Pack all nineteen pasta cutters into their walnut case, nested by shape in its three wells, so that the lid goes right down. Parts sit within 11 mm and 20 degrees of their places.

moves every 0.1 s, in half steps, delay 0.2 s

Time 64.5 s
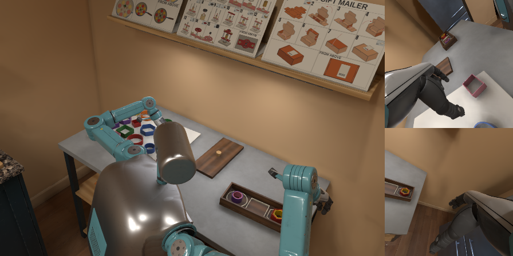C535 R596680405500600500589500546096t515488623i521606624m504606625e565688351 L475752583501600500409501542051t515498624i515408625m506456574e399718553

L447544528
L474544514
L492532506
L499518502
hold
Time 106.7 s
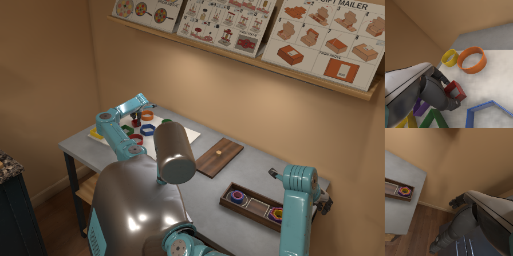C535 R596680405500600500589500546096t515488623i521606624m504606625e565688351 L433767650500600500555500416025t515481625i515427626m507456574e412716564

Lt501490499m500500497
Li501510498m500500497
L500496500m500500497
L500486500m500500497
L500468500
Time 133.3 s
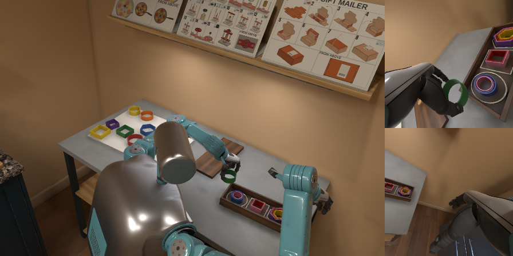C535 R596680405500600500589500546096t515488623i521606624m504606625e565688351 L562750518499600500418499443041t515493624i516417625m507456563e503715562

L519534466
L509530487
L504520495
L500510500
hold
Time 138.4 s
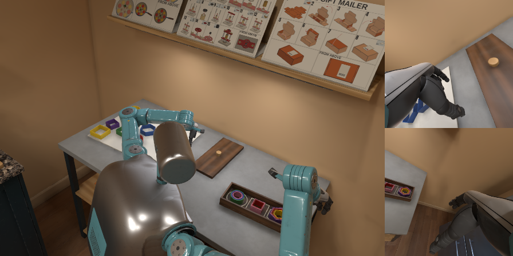C535 R596680405500600500589500546096t515488623i521606624m504606625e565688351 L512752592500600500480500402051t516499624i515409625m506456574e434715575

L411500571500474500500
L408500568502472501500
L406500564502472501500
L403500562502472501500e451502473
L402500557500474500500e451508471
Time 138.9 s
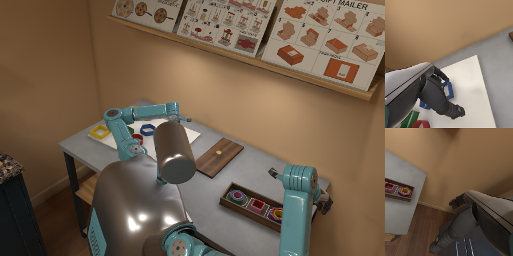C535 R596680405500600500589500546096t515488623i521606624m504606625e565688351 L488752610500600500505500400051t516499624i515409625m506456574e418714568

L400500553500474500500
L398500549500472500500
L397500548502472501500
L395500547502472501500
L395500544502474501500
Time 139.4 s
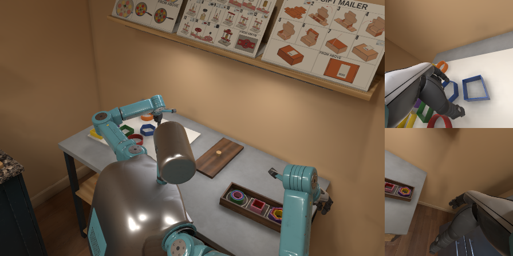C535 R596680405500600500589500546096t515488623i521606624m504606625e565688351 L462752624500600500529500404051t516499624i515409625m506456574e407714561

L393500540500474500500
L393500537500472500500
L392500535502472501500e483504483
L392500535502474501500
L392500535502474501500
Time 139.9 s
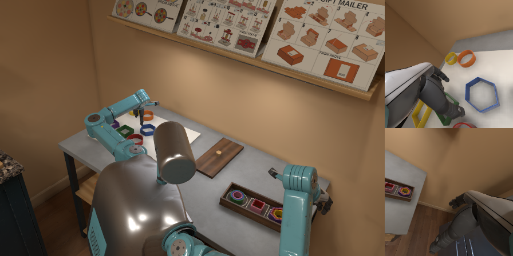C535 R596680405500600500589500546096t515488623i521606624m504606625e565688351 L434752634500600499551499414051t516499624i515409625m506456574e402714555

L392500533500476500500
L391502530502480501500
L398508528502486501500
L421526524502490501500
L449544516
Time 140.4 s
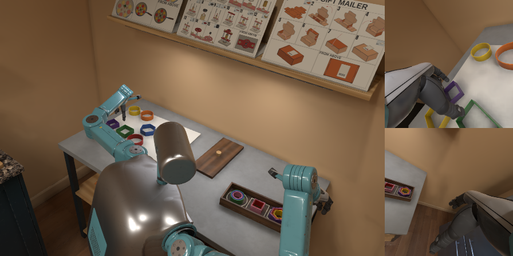C535 R596680405500600500589500546096t515488623i521606624m504606625e566689351 L405752642500600499567499426051t516499624i515409625m506456574e400714554

L475544507
L490530502
L500514500
L503506500
hold
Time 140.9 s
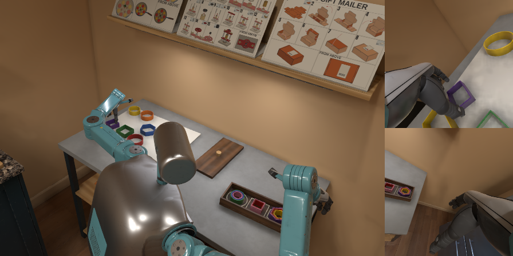C535 R596680405500600500589500546096t515488623i521606624m504606625e566689351 L398761644500600500568500427051t516499624i515409625m506456574e400715554

hold
hold
L500518500t500494500i500506500
L500536500t500488500i500511500e500514503
L500536500t500488500i500512500
L500524500t500489500i500511500
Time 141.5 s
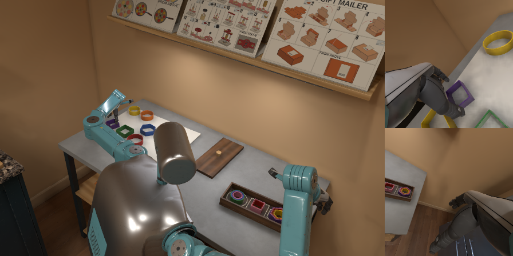C535 R596680405500600500589500546096t515488623i521606624m504606625e565688351 L398763644500600500568500427048t516496624i515411625m506456574e400716554

Lt500499500i500502500
Lt500495500i500505500m501500498
Lt500491499i501509499m501500497
Li501510499
Lt500489499i501512499m500500497
L500502500m500500497
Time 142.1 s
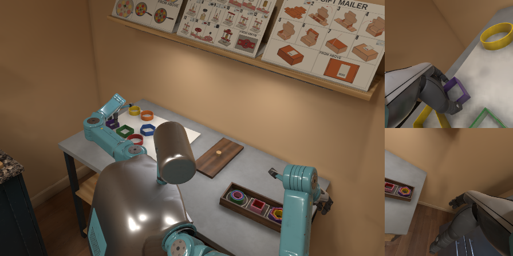C535 R596680405500600500589500546096t515488623i521606624m504606625e565688351 L398767644500600500568500427035t515488624i515420625m507456572e400717554

Lm500500497
L500496500t501489499m500500497
L500486500
L500466500m500500497
L500442500
L514426493500502500500m500500497
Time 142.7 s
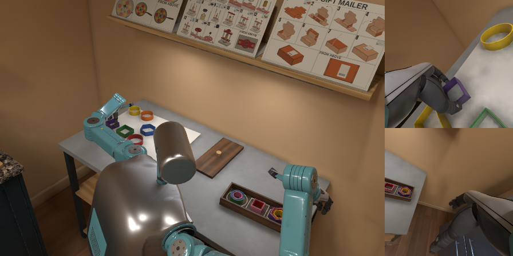C535 R596680405500600500589500546096t515488623i521606624m504606625e565688351 L398766644500600500568500427035t515488624i515420625m507456567e400716554

L537420482500506500500
L563436470500514500500
L587468459500522500500m500499498
L599494451498530499500e485506484
L604502448498536499500e486510485
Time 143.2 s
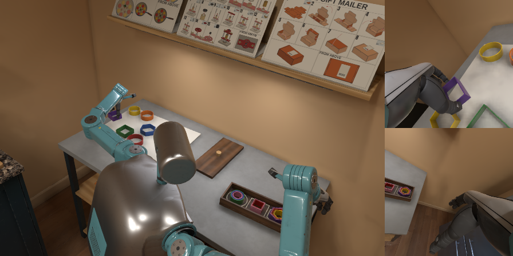C535 R596680405500600500589500546096t515488623i521606624m504606625e565688351 L408748640500600501563501422035t515488624i515420625m507456564e398713552

L601502448498538499500
L600502450498540499500
L600504450498542499500
L599502448498542499500
L598502445498540499500e506504505
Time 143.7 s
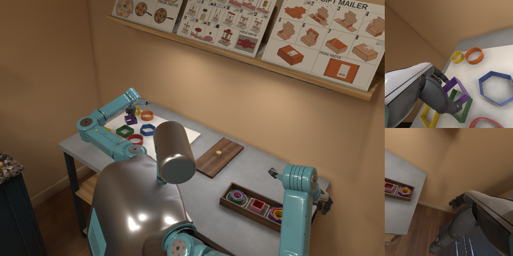C535 R596680405500600500589500546096t515488623i521606624m504606625e565688351 L434748627500600501535501406035t515488624i515420625m507455563e395714549

L598502445498540499500e511508512
L600502447497542500500e515506519
L596500446498542499500e515502519
L594502444498540499500e520502523
L595502443498540499500
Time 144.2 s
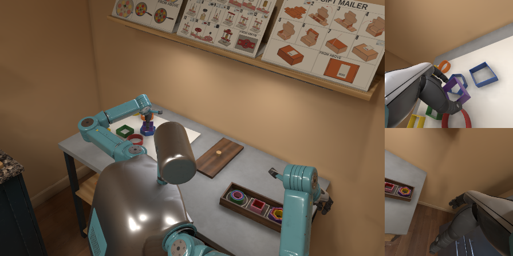C535 R596679405500600500589500546096t515488623i521606624m504606625e565688351 L460748613499600500499500400035t515488624i515420625m507455563e398715552

L594502441498540499500
L591502439498540499500
L591500439500540500500
L592500437500542500500
L591500436498542499500
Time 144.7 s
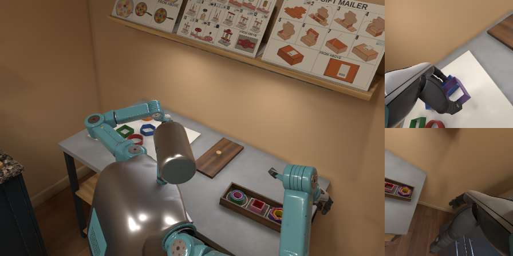C535 R596680405500600500589500546096t515488623i521606624m504606625e565688351 L484749598500600500463500407035t515488624i515420625m507455563e406714559

L588500436498540499500
L588500433498540499500
L586502432500540500500
L585502431500540500500
L583500429500540500500
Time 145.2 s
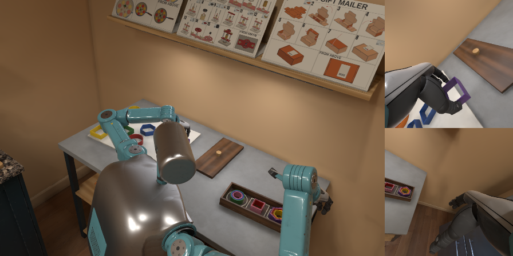C535 R596680405500600500589500546096t515488623i521606624m504606625e565688351 L507749581499600500432500427035t515488624i515420625m507455563e421714570

L583500427498540499500
L582500425498540499500e585498524
L580500424498540499500e588494518
L579500425500540500500e589494514
L579502423500540500500
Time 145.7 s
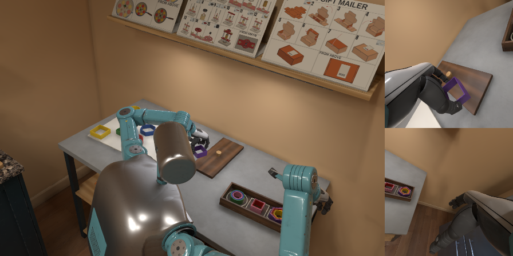C535 R596679405500600500589500546096t515488623i521606624m504606625e565688351 L529749562499600500410499456035t515488624i515420625m507455563e442714577

L577502421500540500500
L577500421498542499500
L576500420498540499500
L574500419498540499500e590496486
L573500417498540499500
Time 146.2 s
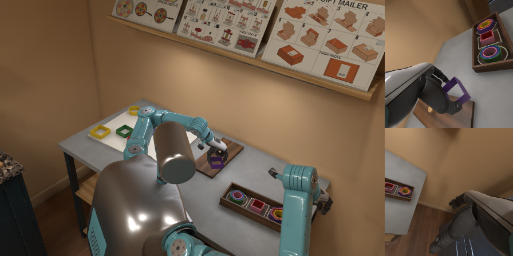C535 R596680405500600500589500546096t515488623i521606624m504606625e565688351 L550749542499600500400499491035t515488624i515420625m507455563e467714577

L573500417501540498500
L573500417501540498500
L573500417498540499500
L572500414498538499500
L572500412498532499500e585498442
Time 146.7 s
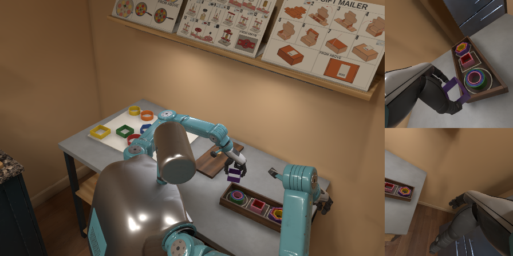C535 R596680405500600500589500546096t515488623i521606624m504606625e565688351 L569749520499600501404498527035t515488624i515420625m507455563e492714569

L573502410500526500500e586494432
L564510421500518497500e572500436
L551524439500510497500
L534532461
L517530480
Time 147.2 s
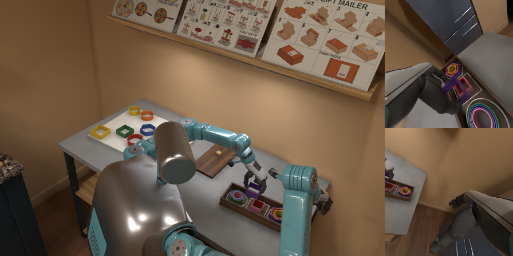C535 R596680405500600500589501546096t515488623i521606624m504606625e565688351 L587751498499600501413499550035t515488624i515420625m507455563e512715553

L505524494500500500500
L501514498
L500508500
hold
hold
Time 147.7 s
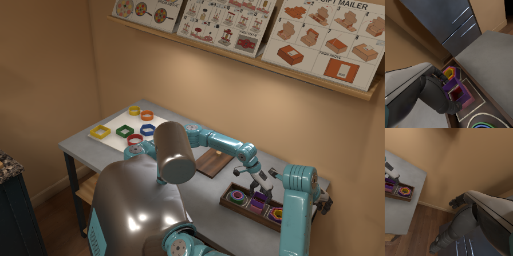C535 R596680405500600500589500546096t515488623i521606624m504606625e565688351 L591757494499600501414499551035t515488624i515420625m507455563e514718551

hold
L500504500
L498508499498500499500
L498512499
L498516499500500497500
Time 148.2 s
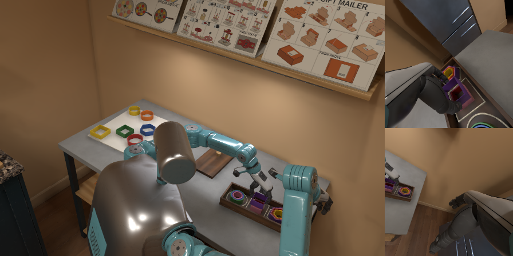C535 R596680405500600500589500546096t515488623i521606624m504606625e565688351 L590758494499600500414499551035t515488624i515420625m507455563e514718551

L500520500
L500524500
L500526500
L500526500
L500522500
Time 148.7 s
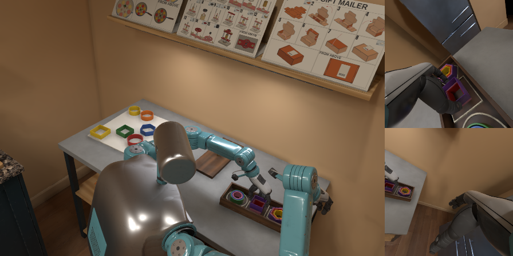C535 R596680405500600500589500546096t515488623i521606624m504606625e565688351 L590764494501600500414500551035t515488624i515420625m507455563e513722551

L500516500
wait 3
Lt500494500i500506500
Lt500501500i500501500
Li500499500
L500498500t500502500i500498500
L500488500t500502500i500498500
L500474500t500503500i500497500
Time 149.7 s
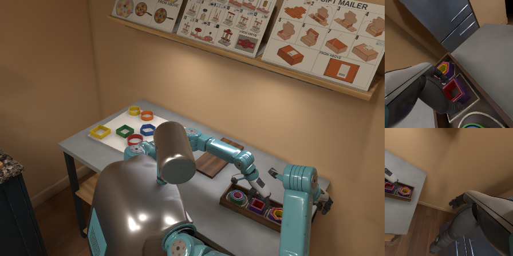C535 R596680405500600500589500546096t515488623i521606624m504606625e565688351 L590767494501600500414501551038t515490624i515419626m507455563e513723551

L497452500t500508500i500492500m500501504e500470503
L492438506t500511500i500488500m500501506e496462507
L472440534t500509500e474468530
L450454560500498500500m500500506e450480551
L433474580499496502500m500500506e429492566
